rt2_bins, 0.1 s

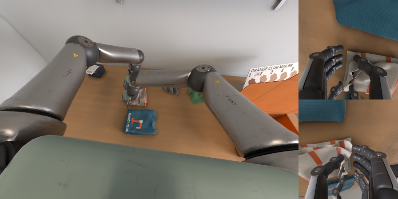R 515 216 859, 24 31 -92, -15 95 28, 19, tips 0 -19 145, 23 18 146, 0 18 146, -23 18 146. L 630 234 860, 0 28 -96, 15 -95 -28, 23, tips 0 21 145, 23 -20 147, 0 -20 147, -23 -20 147. Base. Head 7 57. Camera 126 11 1502, 53 7 -84, 13 -99 0

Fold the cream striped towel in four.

0 128 131 128 129 129 128 197 128 125 128 128 131 128 128 131 128 128 131 128 128 132 128 130 128 128 190 128 130 128 128 126 128 128 126 128 128 126 128 128 128 128 128 128
